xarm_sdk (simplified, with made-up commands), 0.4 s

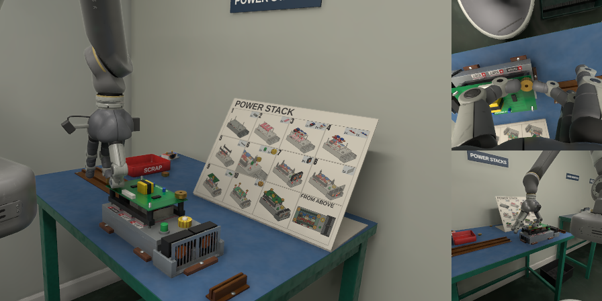R 425 65 104, 0 0 -100, 47 88 0, 18, tips 0 -22 157, 30 102 174, 0 19 160, -30 101 175. Base. Camera -133 -564 391, 84 49 -24, 52 -85 6
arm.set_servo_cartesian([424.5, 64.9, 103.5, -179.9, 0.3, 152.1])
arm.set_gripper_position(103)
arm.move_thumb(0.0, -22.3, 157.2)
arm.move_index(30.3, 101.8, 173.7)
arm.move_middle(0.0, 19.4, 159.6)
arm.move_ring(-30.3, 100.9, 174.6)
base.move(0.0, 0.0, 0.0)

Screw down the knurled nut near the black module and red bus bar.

arm.set_servo_cartesian([424.7, 64.3, 103.7, -180.0, 0.0, 117.7])
arm.set_gripper_position(114)
arm.move_thumb(0.0, -24.1, 157.3)
arm.move_index(30.3, 102.1, 173.5)
arm.move_middle(0.0, 21.0, 159.7)
arm.move_ring(-30.3, 103.8, 173.2)
base.move(0.2, 0.0, 0.0)
